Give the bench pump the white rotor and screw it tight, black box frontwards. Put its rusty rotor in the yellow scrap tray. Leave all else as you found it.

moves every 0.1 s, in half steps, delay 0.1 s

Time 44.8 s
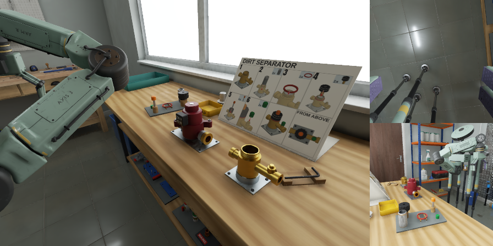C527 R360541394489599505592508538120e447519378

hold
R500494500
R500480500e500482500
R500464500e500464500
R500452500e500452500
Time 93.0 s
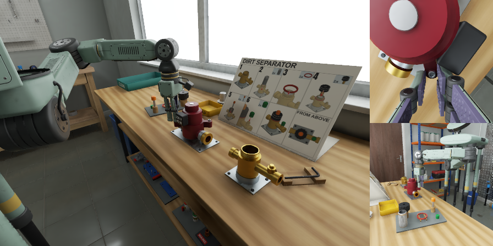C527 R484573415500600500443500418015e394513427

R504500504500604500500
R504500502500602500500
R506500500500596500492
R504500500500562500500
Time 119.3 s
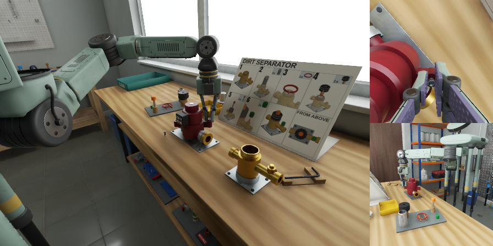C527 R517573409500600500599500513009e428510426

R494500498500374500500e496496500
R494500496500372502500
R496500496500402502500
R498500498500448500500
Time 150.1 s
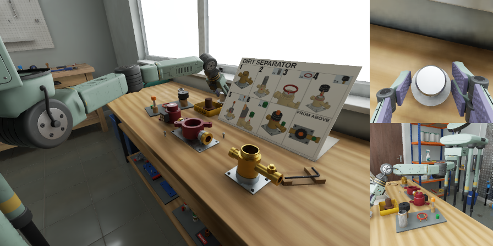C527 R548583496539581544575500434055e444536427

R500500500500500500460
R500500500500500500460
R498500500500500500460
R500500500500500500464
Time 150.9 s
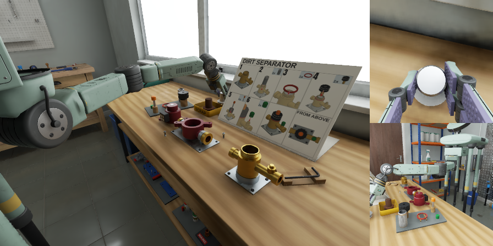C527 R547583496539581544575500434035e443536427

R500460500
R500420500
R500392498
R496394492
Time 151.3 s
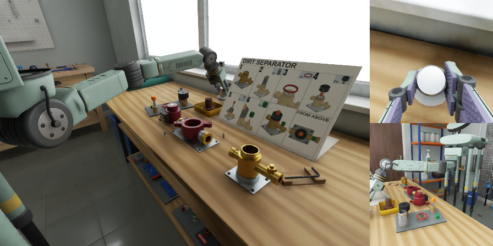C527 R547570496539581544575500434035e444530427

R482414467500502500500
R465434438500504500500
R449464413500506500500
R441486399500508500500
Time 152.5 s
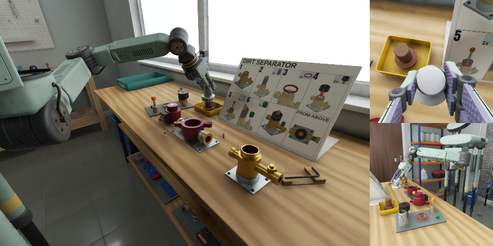C527 R517557440545580539566500425035e401518429

R440500393500508500500
R440500393500508502500
R443504399498506502500
R447512405498506500500
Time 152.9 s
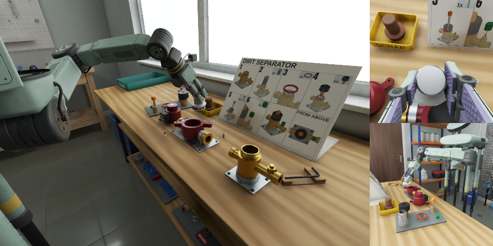C527 R506557419546581537562500422035e393515427

R463530436
R484542469
R496532492498502500500
hold
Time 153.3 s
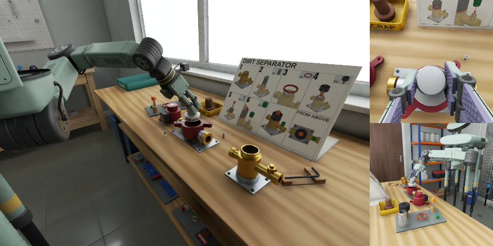C527 R501563410547581536561500420035e391517427

hold
hold
R500508500
R500518500
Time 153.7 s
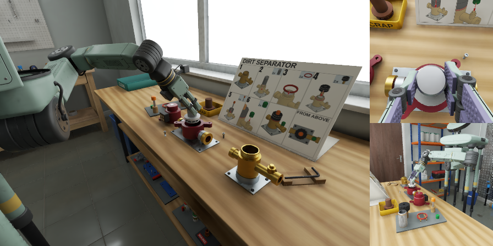C527 R501564410547581536560500420035e390518427

R500522500
R500520500
R500522500
R500522498
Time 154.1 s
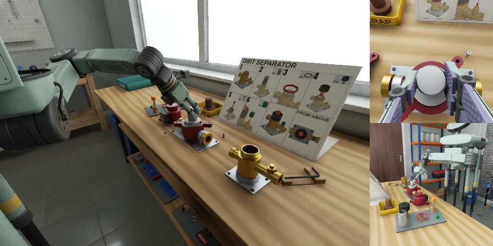C527 R501569410547581535560500420035e391520428

R500524500
R500522500
R498514500
hold
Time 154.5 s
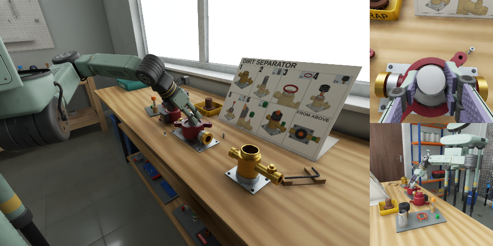C527 R501573410548580536560500420035e391522429

hold
R500504500500500502520
hold
hold
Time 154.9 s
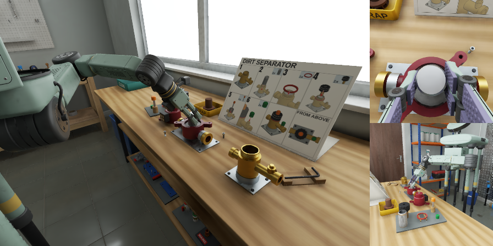C527 R501574410547581536560500420041e391522429

hold
hold
hold
R500494498
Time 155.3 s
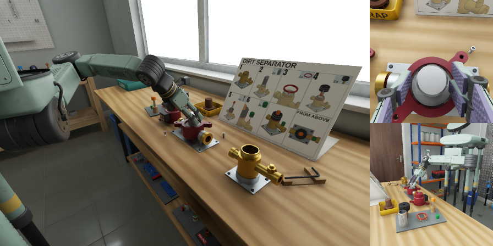C527 R501573410547581536560500420054e391522429

R500460498
R498422506500500500508
R488416531
R475434561500504498518
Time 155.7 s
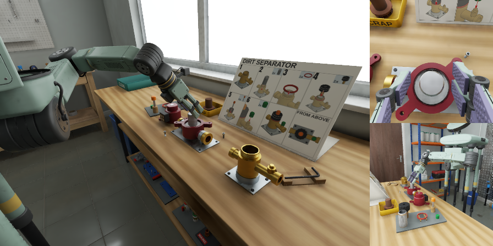C527 R500561412547581536560500420062e389517427

R465464590500506498500
R458488606500508498515
R456500610502508498500
R454502614502506496519
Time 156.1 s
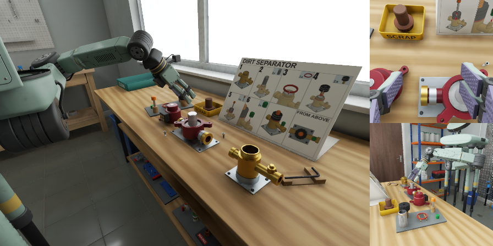C527 R492557432550580533556499417084e373524422

R454506610502506498500
R458516600502506498506
R472544569
R484568537500502498500
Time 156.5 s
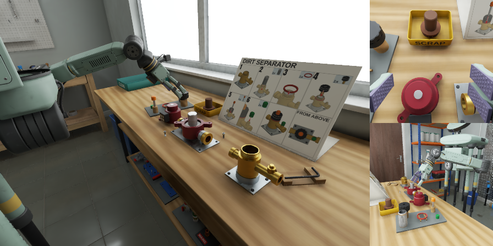C527 R483561452553579532553499415098e364533419

R497552510
R500522502
hold
hold
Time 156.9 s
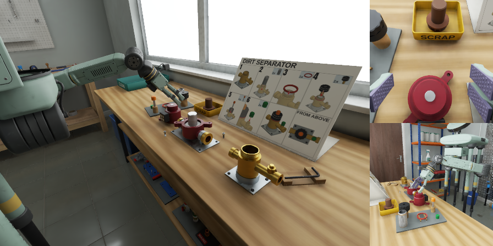C527 R483568453553579531552499415098e363538418

R500528500500498502500
R500558502500496502500
R500576502
R498572502
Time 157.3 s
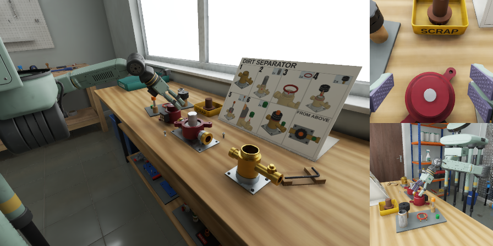C527 R483577454552579532554499416098e363542418

R498558500
R500540500
R500520500
hold
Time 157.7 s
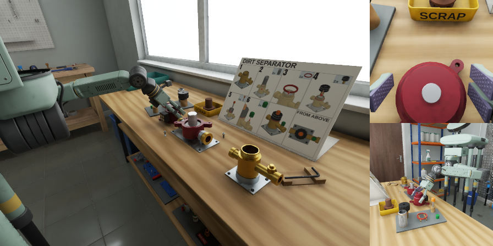C527 R483586454552579532554499416098e362547417

hold
R500498500500500500460
R500500500500500500460
R500500500500500500460
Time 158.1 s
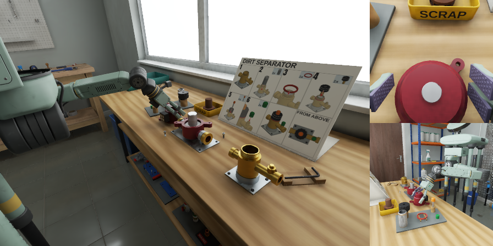C527 R482586454552579532554499416092e362547417

R500500500500500500460
R500500500500500500460
R500500500500500500460
R500500500500500500490
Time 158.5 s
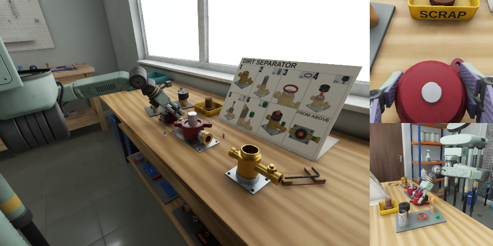C527 R482586454552579532554499416075e362547417

R500500500500500500490
R500500500502500500490
hold
hold
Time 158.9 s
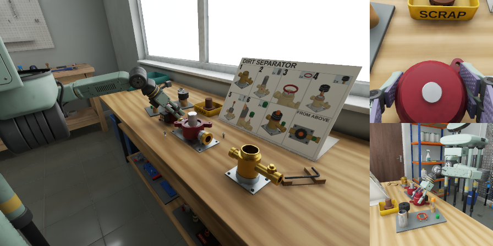C527 R482586454552579532553499415074e362547417

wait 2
R500494500
R500490500
R500482500
R500476500500500500500
R498466498
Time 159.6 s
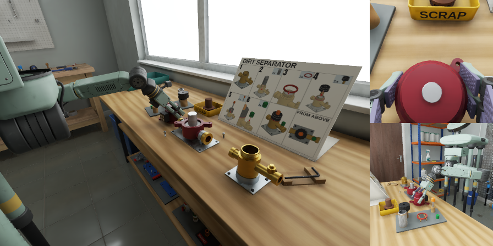C527 R483585454552579533554500416074e362546417

R496460498
R498468498
hold
R500494498
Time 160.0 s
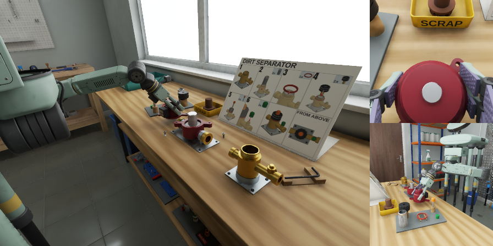C527 R482580454552579533553499416074e362544418

hold
hold
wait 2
R496492498
hold
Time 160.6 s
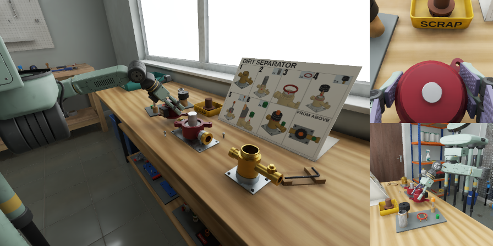C527 R483580454552579533553499416074e362544417

hold
hold
R498468500
R498440500
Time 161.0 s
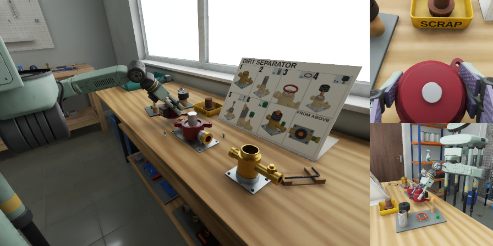C527 R482578454553579532553499416074e362543417

R498414498500500502500
R500410496
R504404492
R509406482
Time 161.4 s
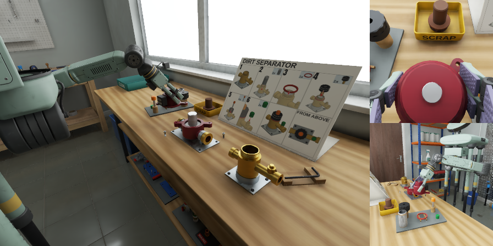C527 R483561453552579532553499415074e364533419

R520430455
R534456430
R545480410500502500500
R545490406
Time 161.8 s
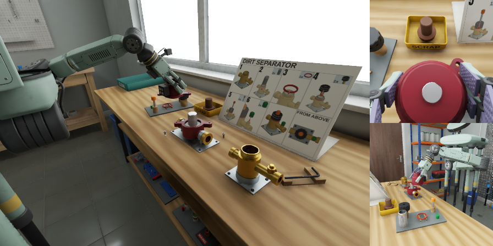C527 R489552441552579533553500415074e369525421

R545496406
R545494406498502500500
R545494406
R543496410
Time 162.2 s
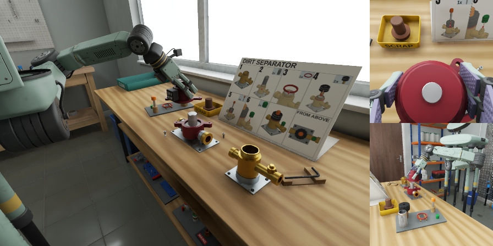C527 R499552422553579532553499415074e380518424

R532512434500502502500
R518526461
R505520482
hold
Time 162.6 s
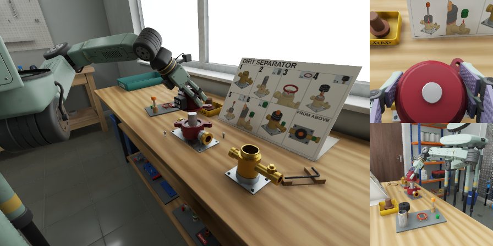C527 R505556412553579532552499415074e389515426

hold
hold
R498508500498500500500
R498522500
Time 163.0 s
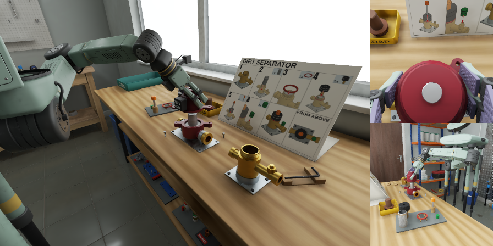C527 R505557412553579531552499415074e388516426

R498534500
R498536500
R498536498
R498532498
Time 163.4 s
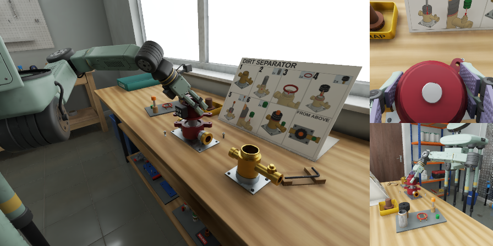C527 R505565412553579531552499415074e388520427

R498526498
R498516498
R496510498
R496510498
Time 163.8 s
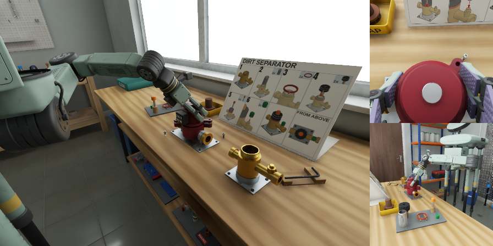C527 R504571412553579531552498415074e388523428

R498504500
R498500500
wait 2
R500506500500500500524
hold
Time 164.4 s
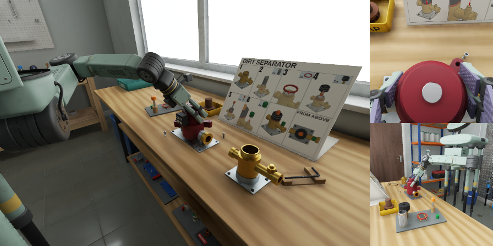C527 R505571412553579531552498414075e388523428

hold
hold
hold
hold
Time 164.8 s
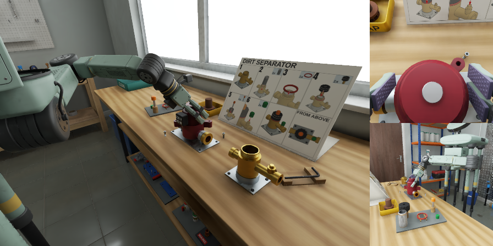C527 R505572412553579531552498414099e388524428

R500478500
R500440500
R500410500498498502500
R504398500496494502497
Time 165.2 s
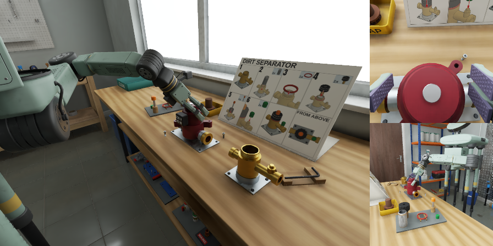C527 R504564412553579531552498414099e388519427

R516416497482478501482
R533450492460450504500
R545480488446428507472
R551494487443416509500
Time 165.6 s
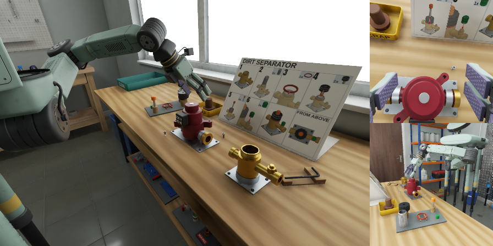C527 R509550411545585526570484431081e400510427

R551498487447412511473e604474496
R547500487453412513500e608506500
R549504489459410518475e608508494
R549508489463408520500e603494482
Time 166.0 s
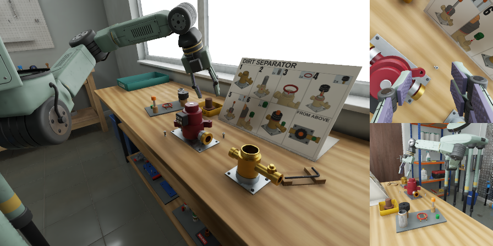C527 R519549409524596514597477494047e422508427

R547514489471410522475e594488475
R545530486477410523500
R535556490485432519500
R520576495491462512500
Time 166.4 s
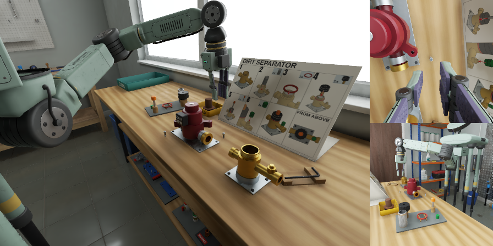C527 R529554407503600502583497556019e440508422

R506586500
R500590502
R498590500
R500592500
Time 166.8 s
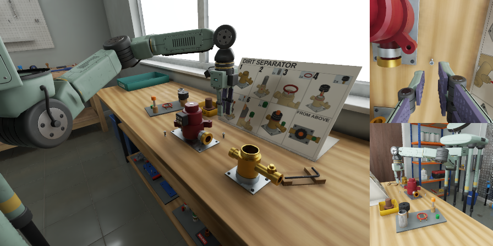C527 R530572406499600500577501564019e442516425

R500572500
R500536500
hold
hold
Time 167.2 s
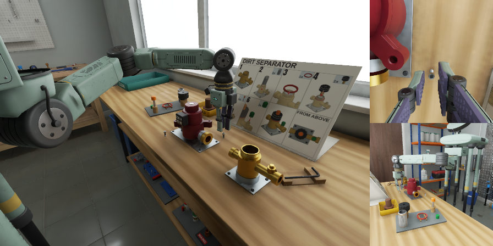C527 R530584406500600500577500563019e442520426

hold
hold
R500508500
R502518500
R502526500
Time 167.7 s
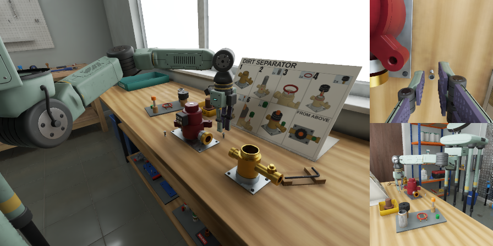C527 R530585406500600500577500563019e442521426

R500524500
R498514500
hold
hold
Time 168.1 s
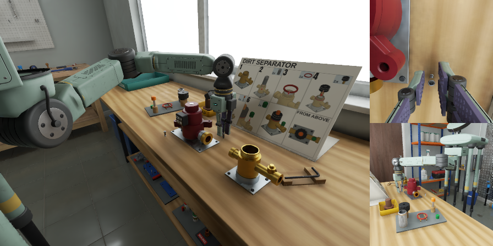C527 R530589406500600500577500563019e442522426

R500500500500498500489
hold
hold
hold
hold
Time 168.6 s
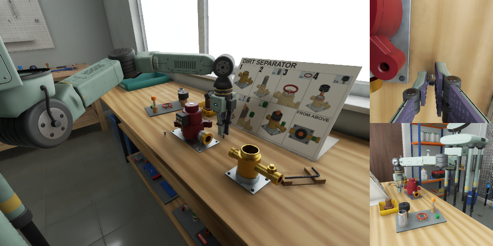C527 R530589406500600500577500564009e442522426

hold
R500500500500500500497
hold
hold
hold
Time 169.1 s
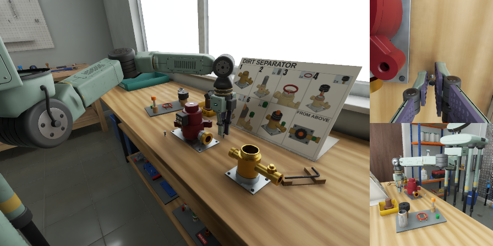C527 R530589406500600500577500564009e442522426

hold
R500466500
R500434500e500474494
R500414500e498466492
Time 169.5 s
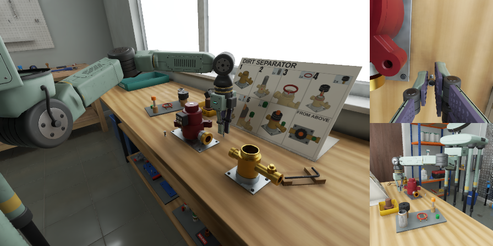C527 R530582406500600500577500564009e441519426

R498422500e496466492
R484432503500488500500e482466497
R466446506500474500500
R445470509500462500500
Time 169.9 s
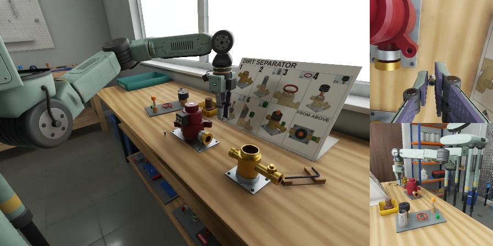C527 R527568407500600500571500570009e438512425

R439492509500456500500
R449508509500464502500
R470514504500478502500
R486510501500490502500
